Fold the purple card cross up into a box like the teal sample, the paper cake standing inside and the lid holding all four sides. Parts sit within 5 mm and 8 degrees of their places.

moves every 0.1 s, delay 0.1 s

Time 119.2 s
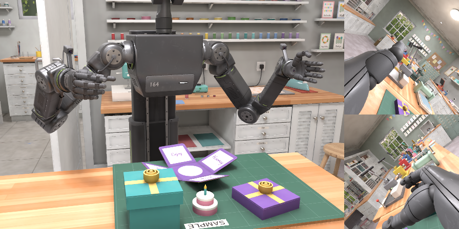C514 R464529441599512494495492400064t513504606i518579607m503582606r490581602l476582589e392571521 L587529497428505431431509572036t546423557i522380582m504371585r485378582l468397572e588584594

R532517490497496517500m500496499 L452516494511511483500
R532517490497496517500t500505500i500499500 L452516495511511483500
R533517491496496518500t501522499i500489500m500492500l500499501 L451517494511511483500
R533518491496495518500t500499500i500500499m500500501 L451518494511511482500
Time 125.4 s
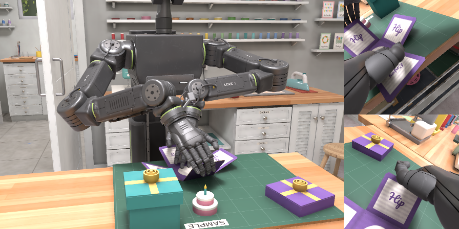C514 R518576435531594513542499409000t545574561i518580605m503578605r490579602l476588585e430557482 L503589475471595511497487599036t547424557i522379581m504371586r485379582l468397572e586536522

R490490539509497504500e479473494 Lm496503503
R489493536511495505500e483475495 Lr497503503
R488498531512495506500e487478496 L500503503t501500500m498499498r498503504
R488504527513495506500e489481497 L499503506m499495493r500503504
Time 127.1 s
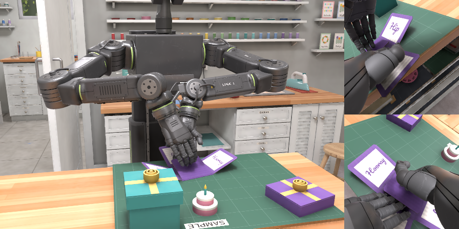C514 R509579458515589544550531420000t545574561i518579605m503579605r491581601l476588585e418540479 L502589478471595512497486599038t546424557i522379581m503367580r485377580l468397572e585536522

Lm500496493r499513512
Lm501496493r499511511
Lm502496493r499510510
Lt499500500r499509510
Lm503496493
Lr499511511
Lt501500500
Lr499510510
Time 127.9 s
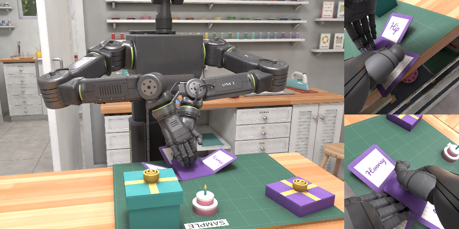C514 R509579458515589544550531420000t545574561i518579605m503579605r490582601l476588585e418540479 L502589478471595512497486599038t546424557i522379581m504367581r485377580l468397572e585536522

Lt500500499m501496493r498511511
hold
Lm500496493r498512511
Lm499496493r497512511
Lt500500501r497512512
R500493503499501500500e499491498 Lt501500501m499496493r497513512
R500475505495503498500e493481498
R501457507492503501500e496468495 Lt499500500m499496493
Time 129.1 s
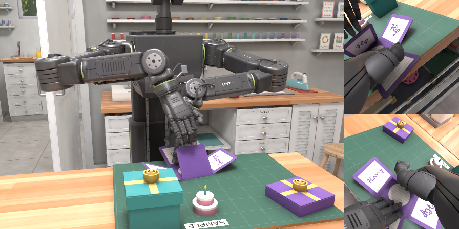C514 R510563460509594532546525415000t545574561i518579605m503579605r490580602l476588585e420523476 L502589477472595512497487599037t546424557i522379581m503369584r485379582l468397572e585536522

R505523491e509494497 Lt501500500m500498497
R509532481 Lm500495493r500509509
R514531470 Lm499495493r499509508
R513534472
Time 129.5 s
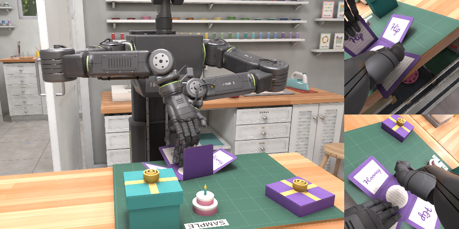C514 R512570455506594532545526415000t545574561i518579605m503579605r490580602l476588585e424523475 L502589477471595512497487599038t546424557i522379581m504368582r486378582l468397572e585536522

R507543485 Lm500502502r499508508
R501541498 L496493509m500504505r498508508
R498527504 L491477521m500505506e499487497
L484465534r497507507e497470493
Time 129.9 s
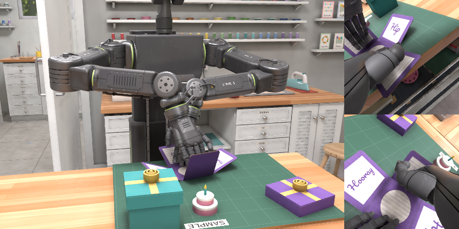C514 R514582450506594533545526415000t545574561i518579605m503579605r490579602l476588585e427528474 L502589478471595512497487599037t546424557i522379581m503368582r485379583l468397572e585536522

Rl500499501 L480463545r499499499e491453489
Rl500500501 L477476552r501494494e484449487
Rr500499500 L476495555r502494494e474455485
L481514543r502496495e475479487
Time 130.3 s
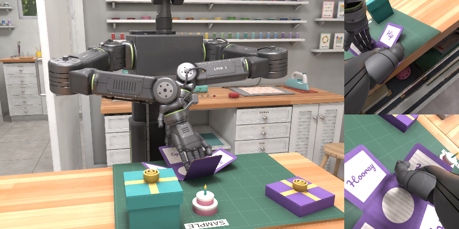C514 R514584450507595531546525415000t545574561i518579605m504579605r490580602l476588586e427530475 L496578491471595513497486599036t547424557i522379581m503371585r483383587l468397572e583523518

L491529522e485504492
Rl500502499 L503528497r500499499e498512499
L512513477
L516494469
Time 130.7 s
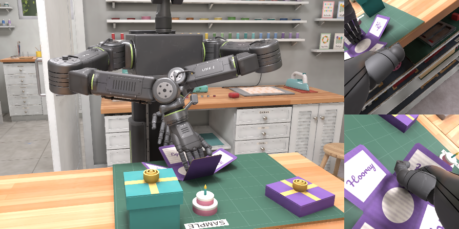C514 R514584450507595531546525415000t545574561i518579605m504579605r490579602l477587586e427529475 L492586500471595514497485599036t547424557i522379581m503371585r485379582l468397572e578520516

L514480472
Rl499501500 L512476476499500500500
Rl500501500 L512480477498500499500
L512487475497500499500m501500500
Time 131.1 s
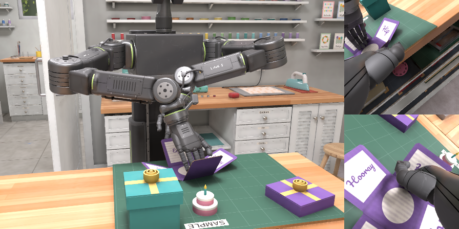C514 R514584450507595531546525414000t545574561i518579605m504578605r490579602l476587586e427529475 L496581491471595514497485599036t547424557i522379581m503371585r485379582l468397572e581516518

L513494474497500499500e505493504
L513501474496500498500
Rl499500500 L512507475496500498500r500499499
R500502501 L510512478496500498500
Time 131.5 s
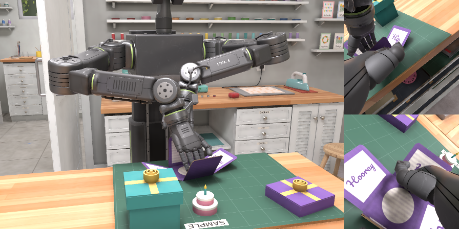C514 R514584450507595531546525414000t545574561i518579605m504578605r490579602l476588586e427529475 L501578481472596511497488599036t547424557i522379581m504371586r485379582l468397572e583513519

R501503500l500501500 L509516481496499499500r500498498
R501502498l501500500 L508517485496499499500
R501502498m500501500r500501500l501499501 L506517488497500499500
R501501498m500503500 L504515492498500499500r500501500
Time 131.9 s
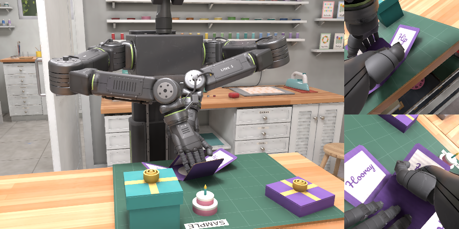C514 R514584450507595531546525414000t545574561i518579605m504577605r490577602l477587586e427530475 L504584473474596506496493600036t547424557i522379581m504371586r485377580l468397572e583518519

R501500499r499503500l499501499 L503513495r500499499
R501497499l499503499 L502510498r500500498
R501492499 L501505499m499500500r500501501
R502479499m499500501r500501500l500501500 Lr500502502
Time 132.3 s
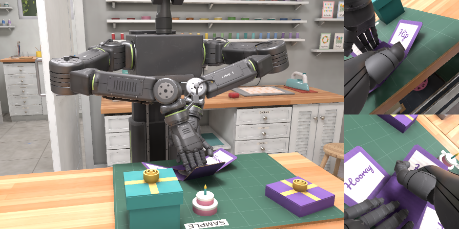C514 R515584449507595532545525415000t545574561i518579605m504578605r490579602l476588586e428529474 L505588471475597505497494600036t547424557i522379581m504371585r485376580l468397572e583520518

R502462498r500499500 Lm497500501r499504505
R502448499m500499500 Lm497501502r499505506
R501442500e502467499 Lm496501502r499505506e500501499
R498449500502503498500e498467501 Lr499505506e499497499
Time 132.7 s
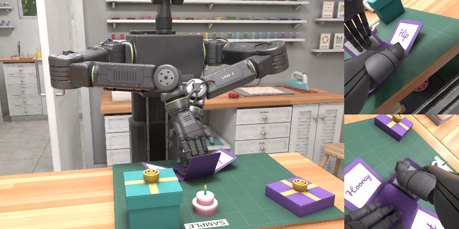C514 R515571448507595532545525415000t545574561i518579605m503578605r489579602l476588585e428522474 L505588471475597504497495600036t547424557i522379581m504371586r485378582l468397572e583520518

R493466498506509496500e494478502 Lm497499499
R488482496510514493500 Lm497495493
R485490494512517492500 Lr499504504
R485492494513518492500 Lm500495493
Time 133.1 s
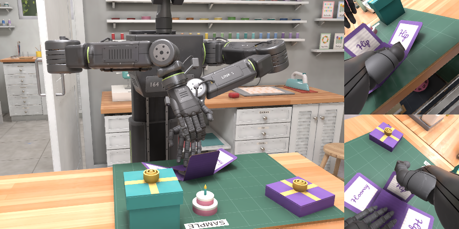C514 R513559447516591538537530412000t545574561i518579605m504578605r489579602l476588585e424517475 L505588471475597503497496600037t547424557i522379581m501369583r485379583l468397572e583520518

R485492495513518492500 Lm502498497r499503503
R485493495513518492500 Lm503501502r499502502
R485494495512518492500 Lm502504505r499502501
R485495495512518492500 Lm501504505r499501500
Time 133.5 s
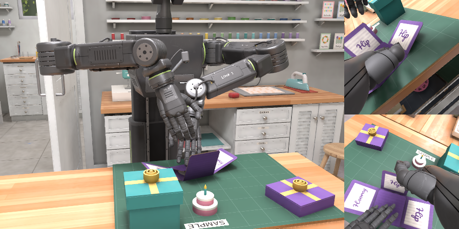C514 R508556445534582546521541411000t545574561i518579605m504578605r489579602l476588585e418518477 L505588471475597503496496600038t547424557i522379581m503367581r485378582l468397572e582520518

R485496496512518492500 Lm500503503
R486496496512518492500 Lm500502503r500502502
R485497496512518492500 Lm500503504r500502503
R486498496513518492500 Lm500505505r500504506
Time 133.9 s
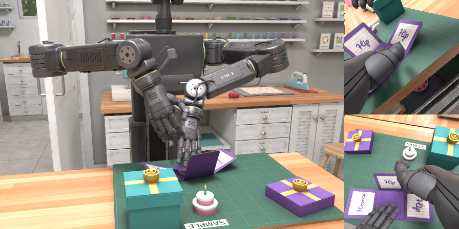C514 R503555443552571548506553415000t545574561i518579605m504578605r489579602l476588585e412520480 L505588471475597504496495600037t547424557i522379581m504370584r485378581l468397572e583520518

R486499497513518491500 Lm500504504
R486499497512518492500 Lm500503502r499505506
R485499497512518492500 Lm499502502
R486500497512518492500 L496494511m499501501r499500499
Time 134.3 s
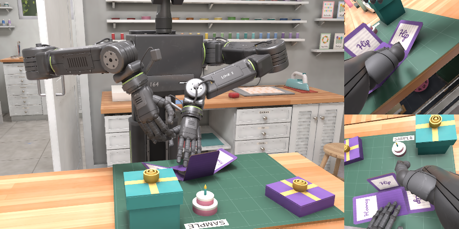C514 R499554442567559545496564423000t545574561i518579605m504578605r489579602l476588585e407521482 L505588471475597503496496600036t547424557i522379581m504372586r485379583l468397572e583519518

R486501497513518492500 L488481528m498500501r498496494
R486500497512518492500 L482465542m499499499
R486499498512518492500 L480454547m500499499r500498498e495473500
R486499499512518492500 L490454536500504499500m501499499r501502502e502468505
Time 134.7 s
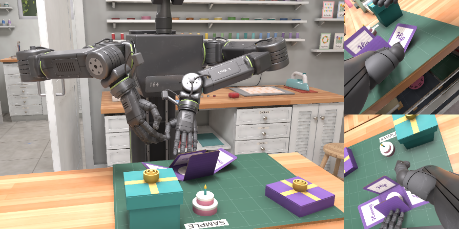C514 R494554439583544535486577437000t545574561i518579605m504578605r489579602l476588585e400523486 L501581480475597504496495600035t546424557i522379581m503372587r484376578l468397572e582514518

R486499498512517492500 L505462516500511498500m501499499r501503504e514477512
R490500498510514493500 L520472499501517497500r501502502e524484519
R495500499 L528479491501520496500
L530485489501521496500t499500500
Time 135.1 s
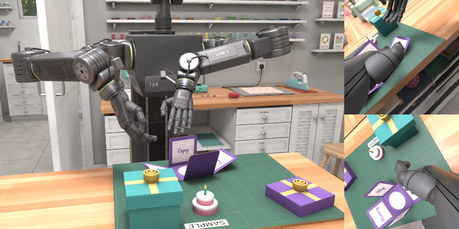C514 R490553438592531523483586451000t545574561i518579605m504578605r489579602l476588585e396524489 L503568485479597507509494599036t547424557i522379581m504371586r485378582l468397572e588507524

L529488489500521496500
L528492489500522496500
L528494488499522496500
L529497488499521496500t501500500
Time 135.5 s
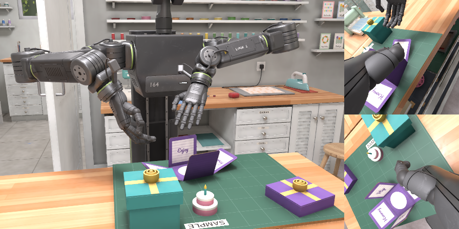C514 R489553438593531522483586452000t545574561i518579605m504578605r489579602l476588585e396524490 L512565481485598512531493595036t546424557i522379581m504371586r485378582l468397572e594505529

L529499488499521495500
L529500489500521495500
L529500489500521495500
L529501489500521496500t499500500
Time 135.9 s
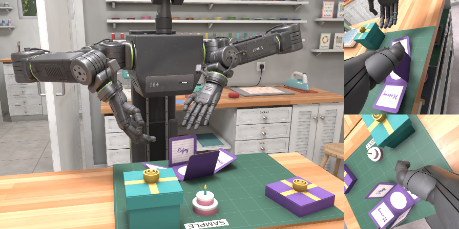C514 R490553438593531522483586452000t545574561i518579605m504578605r489579602l476588585e396524490 L523564476495599515557491582036t547424557i522379581m504371586r485378582l468397572e599507533

L528503489499522496500e504510502
L529506490499522496500
L528507490499521496500t501500500
L528509489500521495500
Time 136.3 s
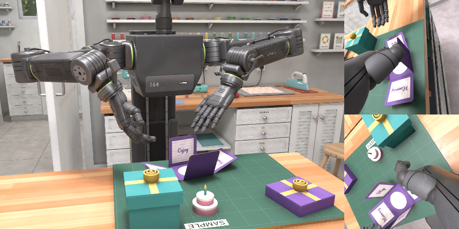C514 R490553438593531522483586452000t545574561i518579605m504578605r489579602l476588585e396524490 L534566472503599515575488565036t546424557i522379581m504371586r485378582l468397572e601511534

L528511489500521495500t500500499
L523510492500518496500t499500500
L514506496
hold
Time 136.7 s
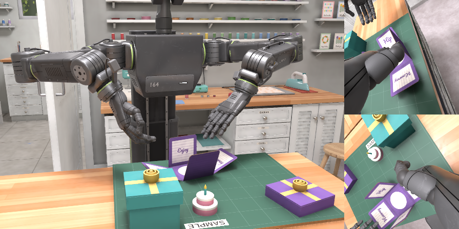C514 R490553438593531522483586452000t545574561i518579605m504578605r489579602l476588585e396524490 L542569469511599513587484547036t546424557i522379581m504371586r485378582l468397572e600515533

hold
Lt501500500
hold
R501500501 L504501499499503499500
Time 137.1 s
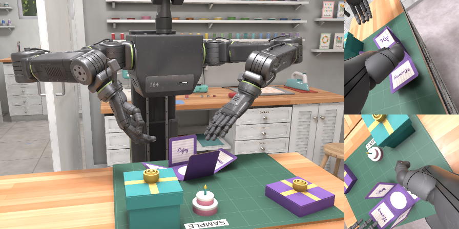C514 R489553438593531522483586452000t545574561i518579605m504578605r489579602l476588585e396524490 L544570468512598513588483544036t546424557i522379581m504371586r485378582l468397572e600516533

R501501501500501500500 L511504496499508497500
L513505495499509497500
hold
L504501500500503499500
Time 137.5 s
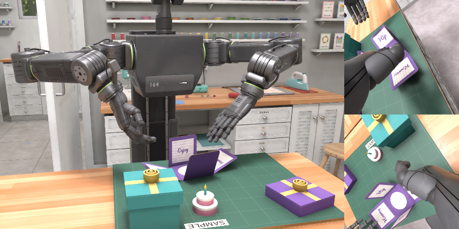C514 R490554438593531522482586453000t545574561i518579605m504578605r489579602l476588585e396525490 L546571467515598511591482538036t546423557i522379581m504371586r485378582l468397572e600517532

hold
hold
hold
Ri500503501m500512500r500508500l497507495
Ri501516496m500517498r499516496l496506496
